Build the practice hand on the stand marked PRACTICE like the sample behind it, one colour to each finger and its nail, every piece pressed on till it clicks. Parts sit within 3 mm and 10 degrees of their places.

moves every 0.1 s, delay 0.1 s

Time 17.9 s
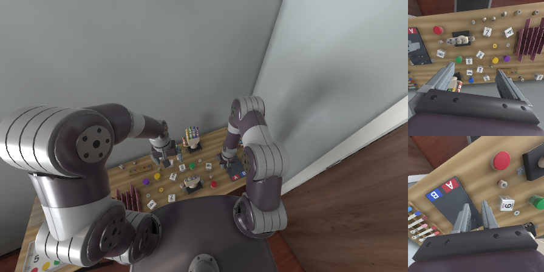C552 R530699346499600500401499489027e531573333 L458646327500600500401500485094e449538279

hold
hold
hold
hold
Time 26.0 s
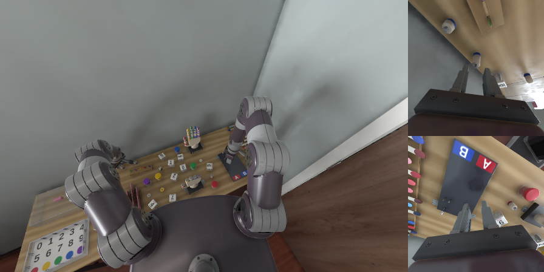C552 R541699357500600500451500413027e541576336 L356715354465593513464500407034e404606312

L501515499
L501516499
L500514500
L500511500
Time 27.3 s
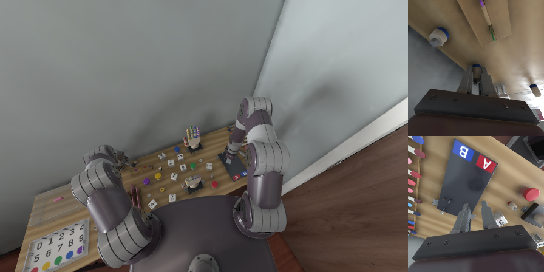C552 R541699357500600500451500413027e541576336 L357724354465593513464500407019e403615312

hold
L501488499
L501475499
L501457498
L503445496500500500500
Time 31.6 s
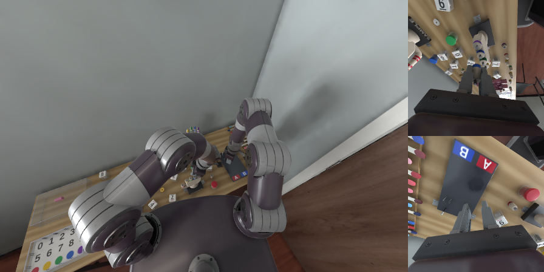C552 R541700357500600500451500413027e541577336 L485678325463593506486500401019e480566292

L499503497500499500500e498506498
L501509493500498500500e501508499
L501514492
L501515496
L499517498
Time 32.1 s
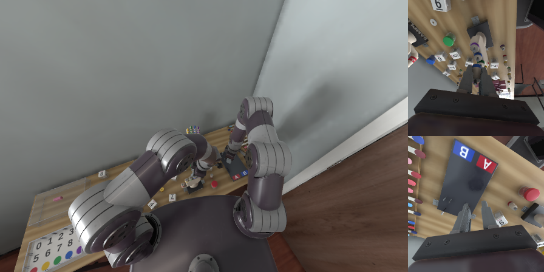C552 R541698357500600500451500413027e541575336 L485680323462592505487500401019e482568293

L499515499
L499510499
L500505498
hold
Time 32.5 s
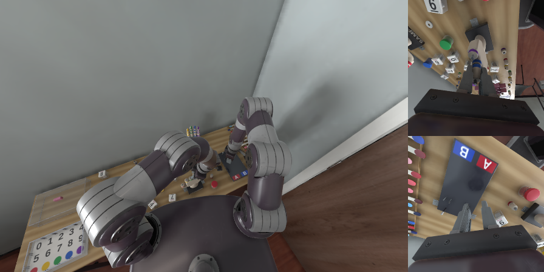C552 R541699357500600500451500413027e541576335 L485685323462592505487500401019e483571294

hold
hold
L500505499
L500508499
L500509499
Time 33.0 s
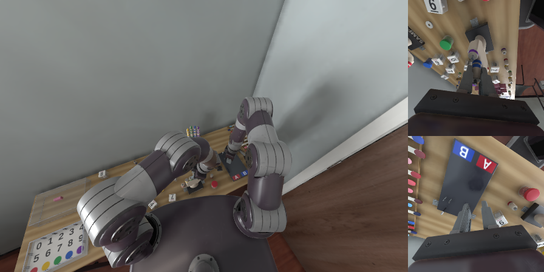C552 R541699357500600500451500413027e541576336 L485686324462592505487500401019e483572295

L500510499
L500511499
hold
hold
L500505498
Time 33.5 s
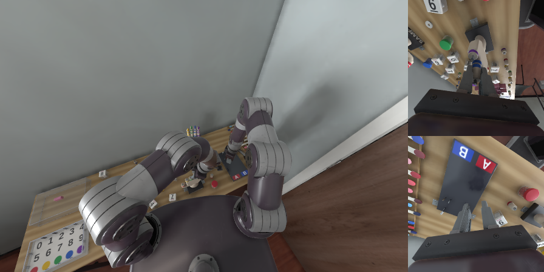C552 R541699357500600500451500413027e541576336 L485686324462592505487500401019e484572295

L500500498500500499510
L500499498500500499508
hold
hold
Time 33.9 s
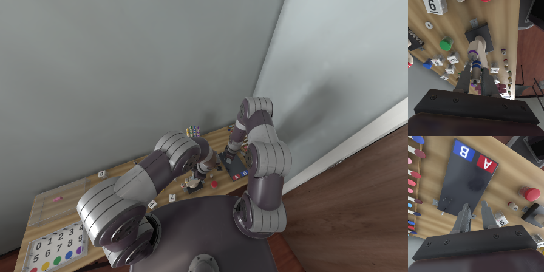C552 R541698357500600500451500413027e541575335 L485686323463593505487500401027e483571294

L499497499
L499488499
L499475499
L499457500500501500500
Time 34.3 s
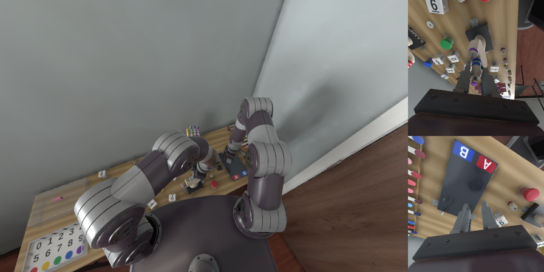C552 R541699357500600500451500413027e541575335 L485681323463593505487500401027e481568292

L498444502500502499500
L495436508499505498500
L492435516499507497500
L486441526499508497500
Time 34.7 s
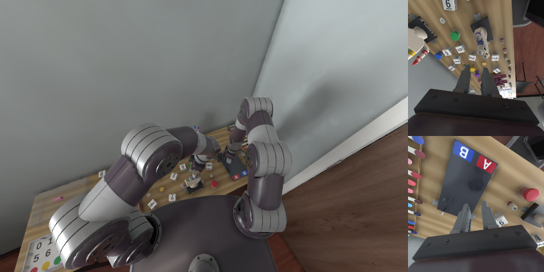C552 R541698357500600500451500413027e541576336 L484656328467594507481501402027e471553285

R498500499500501500500 L478452535498509497500
R491502494500505500500 L466473540498509497500
R482505487500510500500 L456494541499510497500
R468510479500519500500 L448513534499511497500
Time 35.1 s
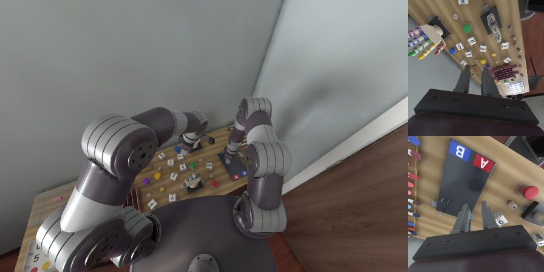C552 R538699356500600500446500416027e540576336 L474644341473596509470500405027e464548285

R457513472500528500500 L443525525499511496500
R452515468500533500500 L441534515498511496500
R454514469500532499500 L441537509498511496500
R463510476500525499500 L442539503498512496500
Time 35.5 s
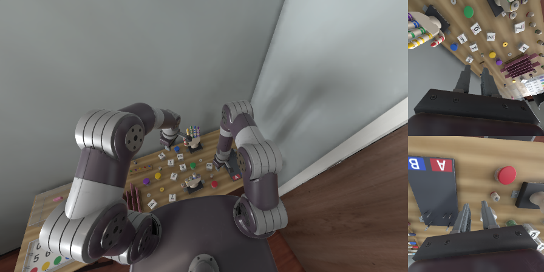C552 R519706343500600500415500447027e522580334 L449657352481598509454500411027e453553295

R474505484500516500500 L443540499498512496500
R486501492500508501500 L444541495498512497500
L444541494498511497500
L444540494498511497500
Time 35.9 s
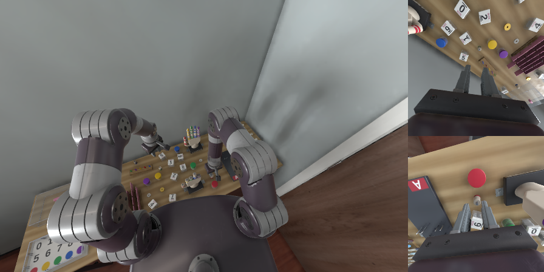C552 R512708338500600500408500461027e516582331 L429672351488599509441500419027e443558301

L443540495497511497500
L442540495497511497500
L442540498497511498500
L443540503497510498500
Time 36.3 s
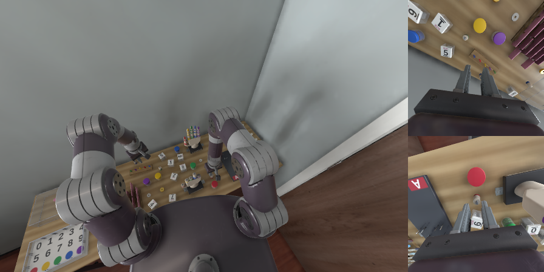C552 R512708339500600500408500461027e516582330 L402690350496600505428500431027e422574311

L445540510497510498500
L449537519498509499500
L456533526498508499500
L468524527498506500500
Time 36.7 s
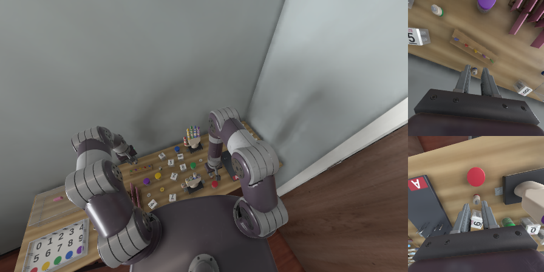C552 R512708339500600500408500461027e516582330 L382706357500600501420501441027e408596317

Re500501500 L480516522499504500500e488534514
R501500498 L491507513
hold
hold
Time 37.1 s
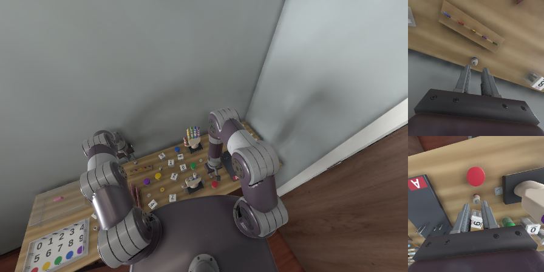C552 R512709338500600500408500461027e516583330 L376711364500600500418500443027e405606320

hold
hold
hold
R501507500 L502503500499501500500
R500516500 L503506499
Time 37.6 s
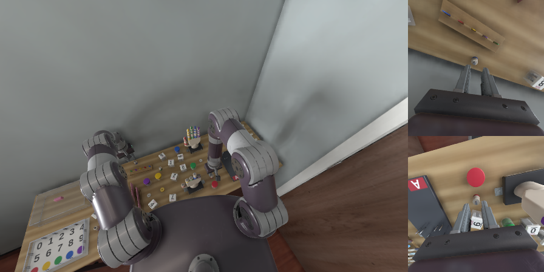C552 R512709339500600500408500461027e516584330 L376711364500600501417500444027e405606320

R500523499500499500500 L504509499499502500500
R500525499 L503510499
R500522499 L502511499
R500516499 L502512499
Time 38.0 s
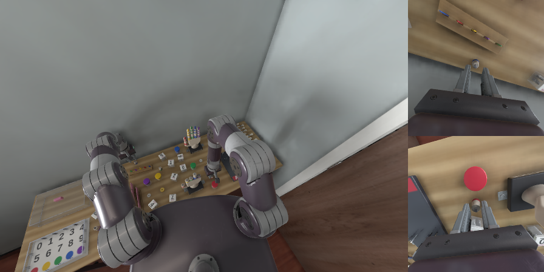C552 R511720338500600500408500460027e515594330 L377716363500600500416500445027e405610321

R501508499 L501513499
R501503499501500500473 L501514499
L500513499
L501511499
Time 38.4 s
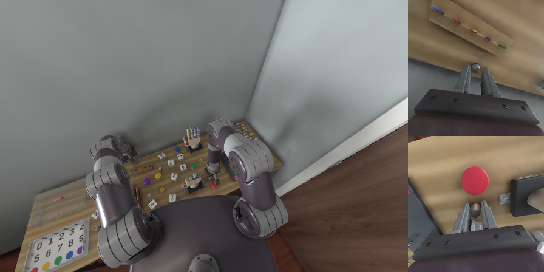C552 R511722338500600500408500460019e515596330 L377722364500600500416500445027e405616321

R501499500 L501507499
hold
L501499500
L501499500501500500473
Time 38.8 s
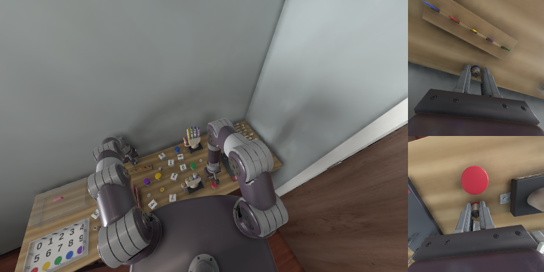C552 R511722338500600500408500460019e515596330 L377724363500600500416500445027e405619321

L501499499
hold
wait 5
L502498499
hold
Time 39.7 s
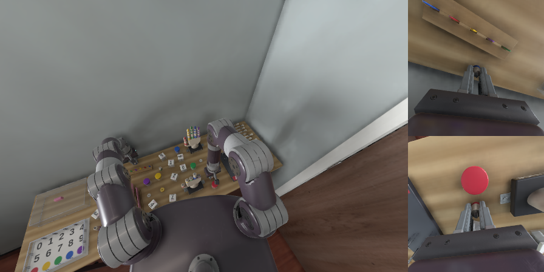C552 R511722338500600500408500460019e515596330 L377724363500600500416500445016e405618320

hold
hold
R501489499 L501499498
R501477499
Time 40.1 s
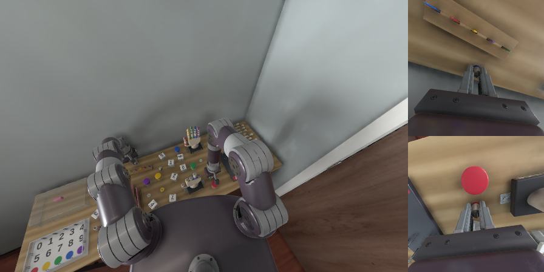C552 R511722338500600500408500460019e515594330 L378724363500600500416500445016e405618320

R500461499
R499450498
R498451496499497500500
R497460494499495500500
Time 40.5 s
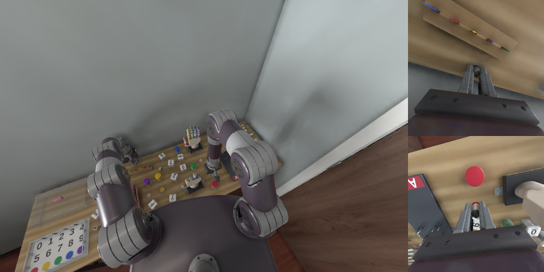C552 R511704338500600501409500459019e515576329 L377724363500600500416500445016e405618320

R496466494499493500500
R495467493499491500500
R493467490499485500500
R492467488500480500500
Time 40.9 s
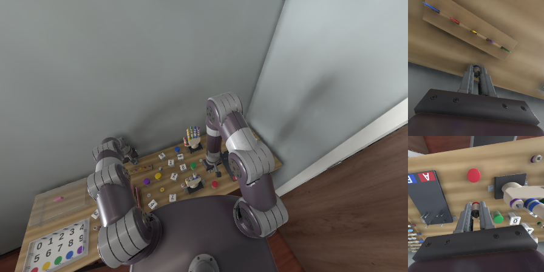C552 R509690336499600500414500449019e514562325 L378724363500600500416500445016e405618320

R490467487500477500500
R483463484500470499500
R475460479499463499500
R467465474499459500500
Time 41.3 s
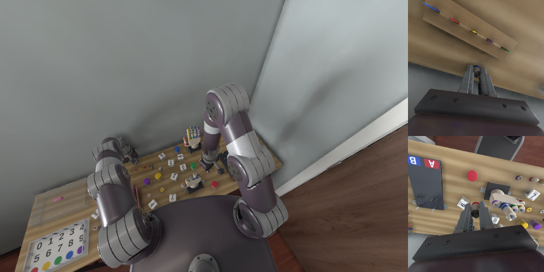C552 R503675330500600501439501421019e513550312 L377724363500600500416500445016e405618320

R461474473499458500500
R454488475499458500500
R450501480499458501500
R452518487499460501500 L501499500
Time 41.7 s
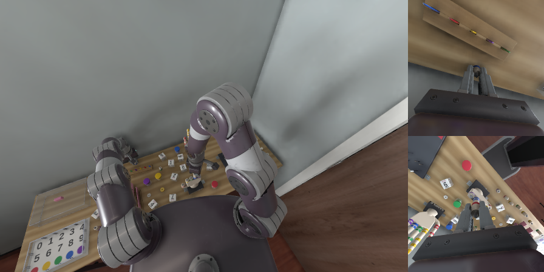C552 R485667320501600501494501400019e505547301 L377724363500600500416500445016e405618321

R458529493499464501500
R472531496499473501500
R486525497500482501500
R495514498501490501500
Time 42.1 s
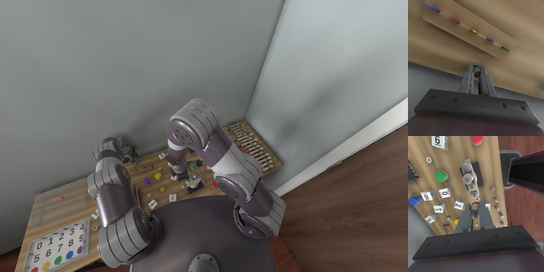C552 R471678318501600500538499408019e493558303 L378724363500600500416500445016e406618321

R500505498
hold
hold
R497504497
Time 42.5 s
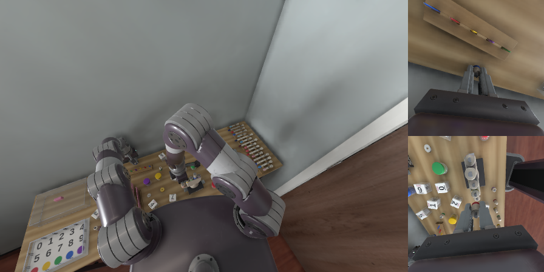C552 R470680318500600501544500410019e491559303 L378724363500600500416500445016e405618321

R495509494
R496512495
R499513497500499501500
R501509499
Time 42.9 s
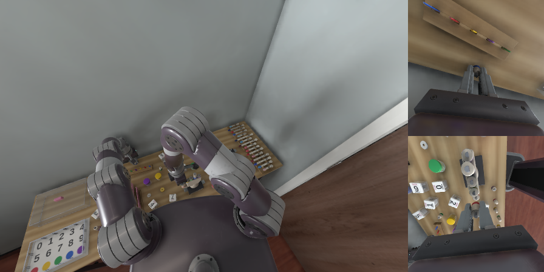C552 R468684316500600500544500410019e488563303 L378724363500600500416500445016e406618321

hold
hold
hold
R501506499
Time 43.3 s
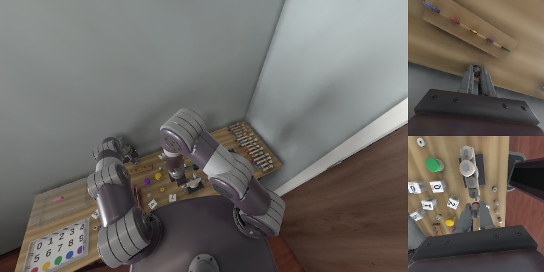C552 R468686316500600500544500410019e488563304 L378724363500600500416500445016e406618321

R501512499500501500500
R501516499
R502517500
R502515500
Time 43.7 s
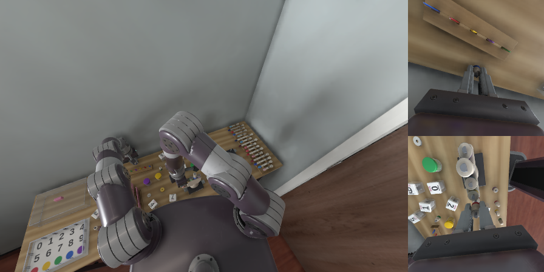C552 R468691316500600500543500410019e485569306 L378724363500600500416500445016e406618321

R501512499
R501507499
hold
hold
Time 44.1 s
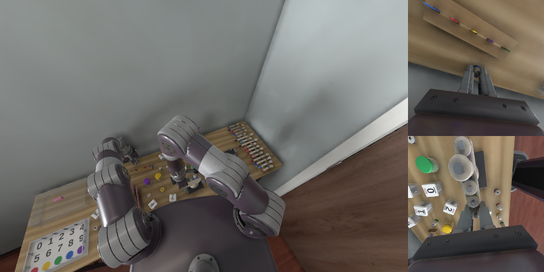C552 R468696316500600500543500410019e483571307 L378724363500600500416500445016e406618321

hold
R501504499
R501507499
R501509499
R502510499
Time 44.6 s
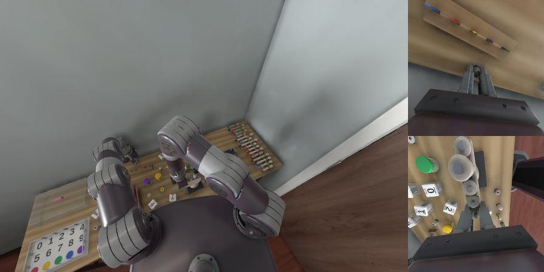C552 R468696317500600501543501410019e483572307 L378724364500600500416500445016e405618321

R501510499
hold
hold
R501505499
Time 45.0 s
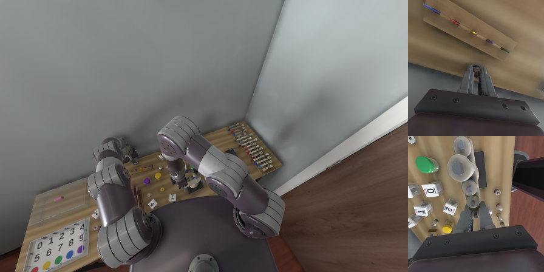C552 R467696317500600501543501410019e483572308 L377724364500600500416500445016e405619321

R501501499499500500510
R501500499499500500508
hold
hold
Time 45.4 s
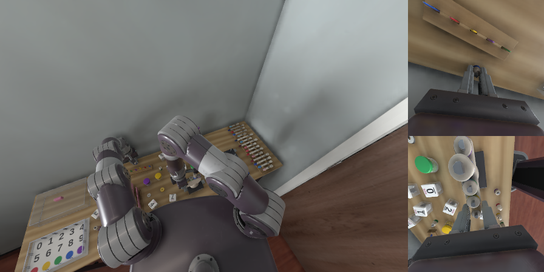C552 R468696316500600500543500410027e483572307 L378724363500600500416500445016e406618321

R502496498 L502496498
R501487499 L502488498
R501475500 L501475499
R503457501 L501456499
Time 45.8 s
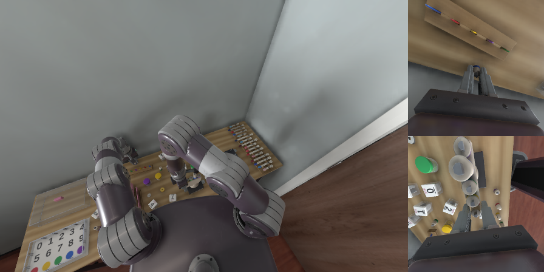C552 R468693316500600500543500410027e486568306 L378721363500600501416500445016e406613321

R507443502500502500500 L502442498
R515441508500511500500 L503432496
R525449515500521499500 L504429494499500500500
R535470525500530499500 L506429493
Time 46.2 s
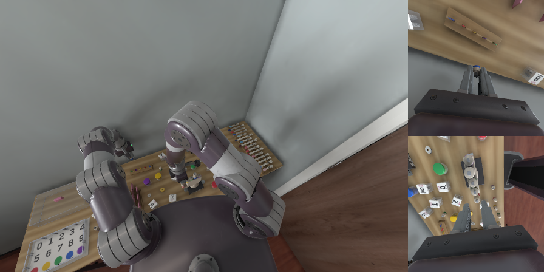C552 R472671319499600500534500406027e500550301 L378697363500600501416500445016e408590318

R541491532500536499500 L508430492499501500500
R543510536500541499500 L511431490499508500500
R542522537500544499500 L514432487498517499500
R539528537500545499500 L519434484498526499500
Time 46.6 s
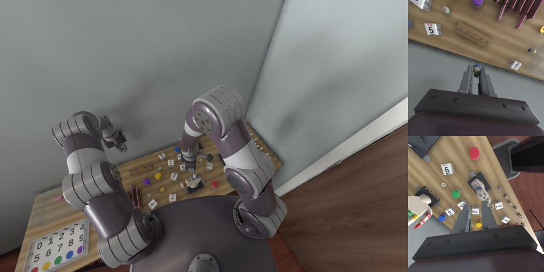C552 R488669332499600499482499402027e509551311 L381669360499600501412500452016e413568310

R538530536501545499500 L523438482499533499500
R539529537501545499500 L530443479499537500500
R540527538501544499500 L536449476499538500500
R542522539501542499500 L542458473498540500500
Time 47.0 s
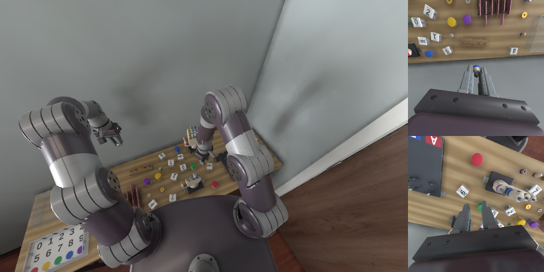C552 R501679346500600499433499426027e514558323 L389647354499600501401500490016e421554301

R542517538501538499500 L547467471498541499500
R535509531501529500500 L551477471498542499500
R526503521501519500500 L554486470499542499500
R514500511501510499500 L555496471499542499500
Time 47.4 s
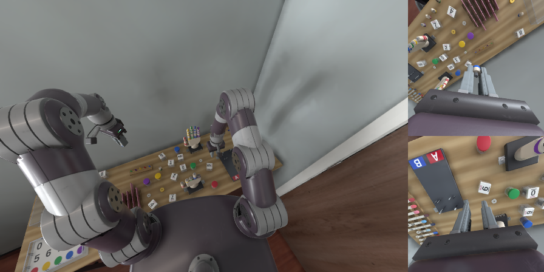C552 R518687362499600499404499473027e526567334 L410633341499600501415499552016e436540282

R505500503501504499500 L556503472499542499500
L556510474499542499500e519492480
L556515476499542499500e516494485
L556521478499542499500e514498491
